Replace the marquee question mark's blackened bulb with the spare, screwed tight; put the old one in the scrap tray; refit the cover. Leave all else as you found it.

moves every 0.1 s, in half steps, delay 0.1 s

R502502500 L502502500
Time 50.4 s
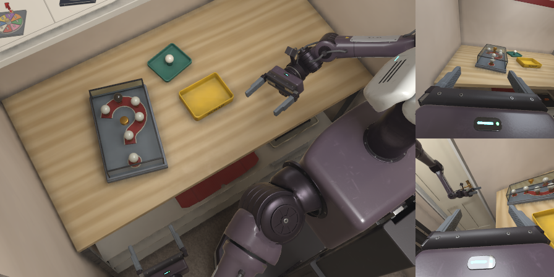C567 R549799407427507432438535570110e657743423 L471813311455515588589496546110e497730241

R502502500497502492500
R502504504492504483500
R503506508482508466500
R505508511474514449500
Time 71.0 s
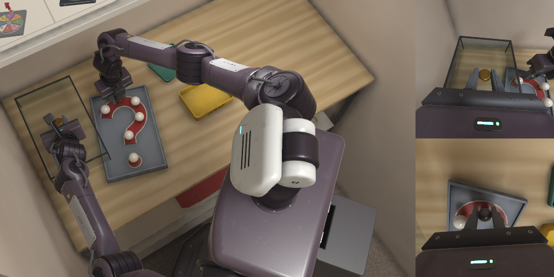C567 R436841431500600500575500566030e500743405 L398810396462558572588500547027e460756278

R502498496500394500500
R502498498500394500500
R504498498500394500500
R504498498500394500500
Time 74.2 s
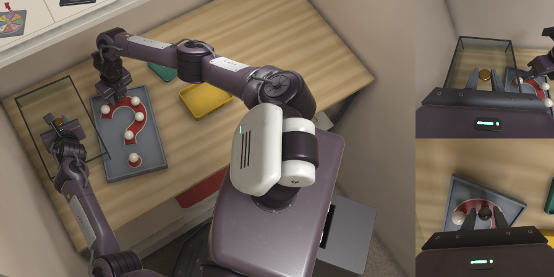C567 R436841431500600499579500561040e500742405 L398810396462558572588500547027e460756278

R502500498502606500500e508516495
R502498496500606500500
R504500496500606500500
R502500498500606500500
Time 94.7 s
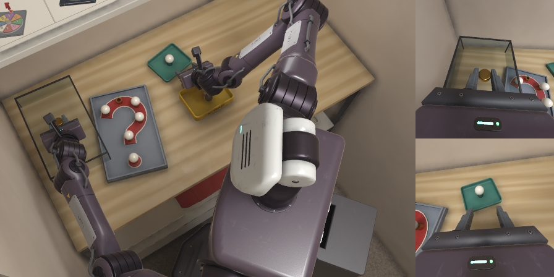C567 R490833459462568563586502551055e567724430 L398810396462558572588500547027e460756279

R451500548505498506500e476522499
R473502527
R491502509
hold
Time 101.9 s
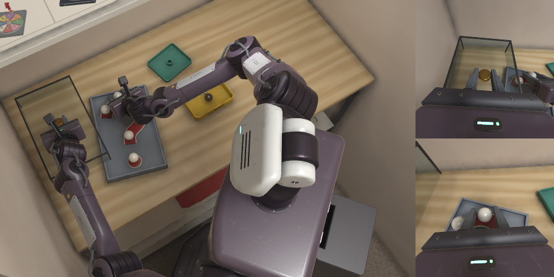C567 R434838433452565559579503561041e535753417 L398810396462558572588500547027e460757278

R500500498500500498500
R500504496495498492500
R502506496488496485500
R504504496479494476500
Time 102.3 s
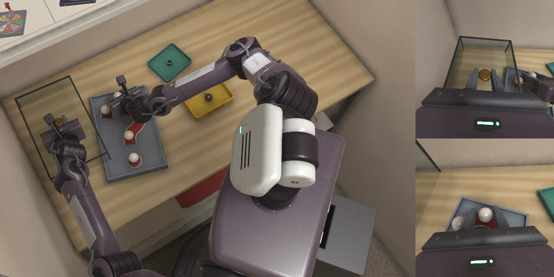C567 R434839433455571555578501562041e535754417 L398810396462558572588500547027e460757278

R503500494472492469500
R505500493468490465500
R507502493468490463500
R507504493468490463500
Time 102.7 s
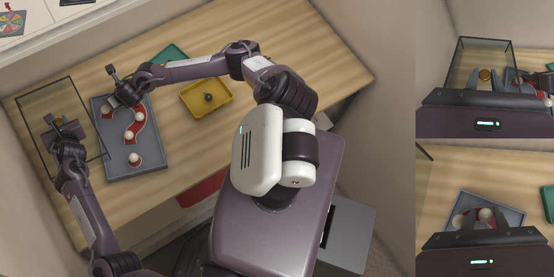C567 R435839432472590534573497568041e530755414 L398810396462558572588500547027e460757278

R505502493466490466500
R505500493466490470500
R505500491469490471500
R505500491475492477500
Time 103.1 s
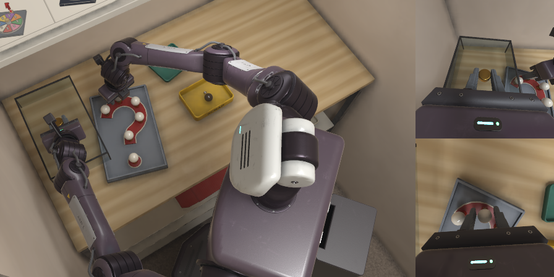C567 R435840432490599511568498573041e517753411 L398810396462558572588500547027e460757278

R505498491484494484485
R508498495491496491500
hold
R504500500
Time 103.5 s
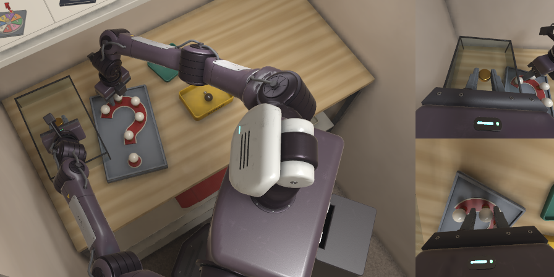C567 R436840431500600499565500576033e502745405 L398810396462558572588500547027e460757278

hold
hold
hold
hold
R500500498502528502500
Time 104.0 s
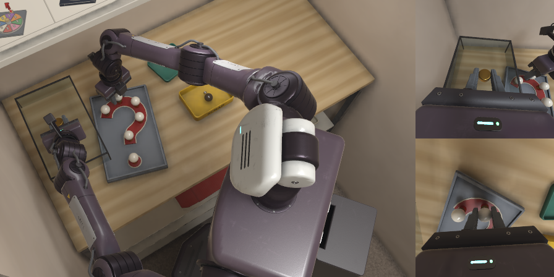C567 R436840431501600499565500576030e502745405 L398810396462558572588500547027e460757278

R500500498502558502500
R500500498500582500500
R500500496500598500500
R500502496502606500500
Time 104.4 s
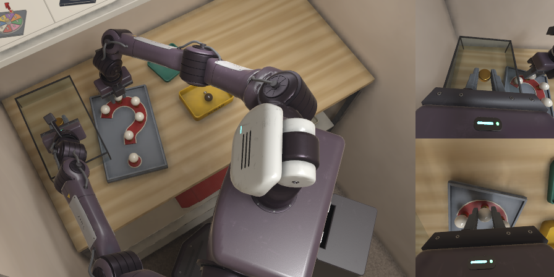C567 R436840431500600499593500538030e504747405 L398810396462558572588500547027e460757278

R500502496502608500500
R500502496500608502500
R498502496500608502500
R498502496500608500500
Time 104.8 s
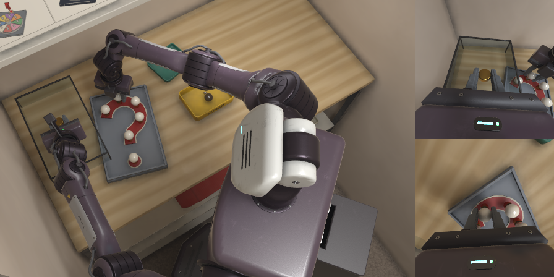C567 R436840431500600500591500459030e506751404 L398810396462558572588500547027e460757278

R498502496500608500500e510524483
R496502496500608502500
R496502496500606502500
R496502496500608502500
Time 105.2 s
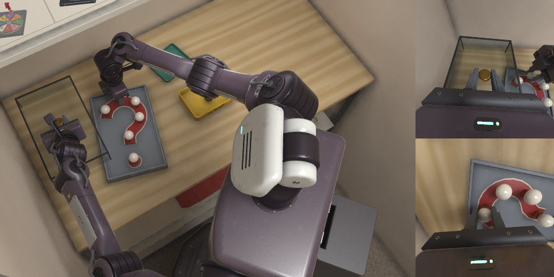C567 R437840431500600500543500410030e508755401 L398810396462558572588500547027e460757278

R496502498502608502500
R496502498502608502500
R496502498500608502500
R496502498500608502500
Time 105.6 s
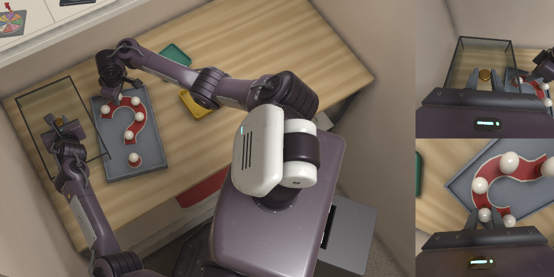C567 R437840431500600500464500407030e511761396 L398810396462558572588500547027e460757278

R496502498502608502500
R496502500500608502500
R496502500500608502500
R496502500500608500500
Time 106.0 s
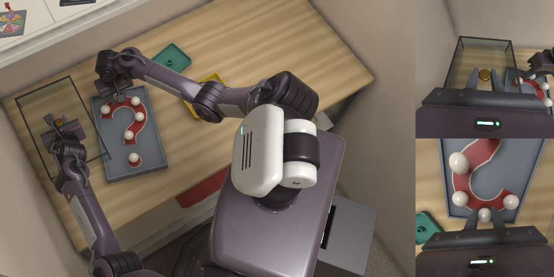C567 R436840431500600500407500462030e512766389 L398810396462558572588500547027e460757278

R498502500500608502500
R498502500502608502500
R498502500502606500500
R498502500500606502500
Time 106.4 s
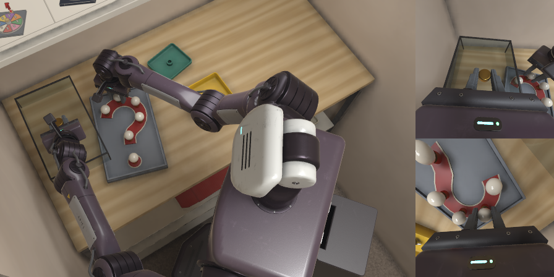C567 R436840431501600500409501541030e511767384 L398810396462558572588500547027e460757278

R498502500500608502500
R500500500502608500500e483494492
R500500500502608500500
R500500498500608502500
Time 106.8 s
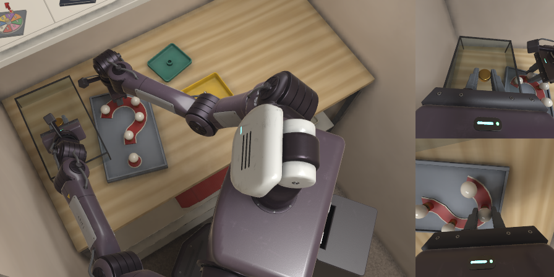C567 R436840431501600500477501597030e507766380 L398810396462558572588500547027e459757278

R500500498502608502500
R500500498502608500500
R500500498500604500510e470474497
R500500498500588500500
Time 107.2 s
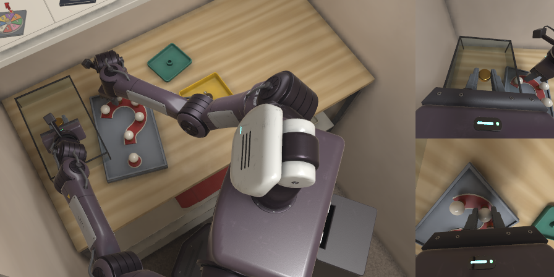C567 R436840431500600500546500589030e502763379 L398810396462558572588500547027e459757278

R500500498502568500500
R500500496502540500500
R500500496500514500500
hold
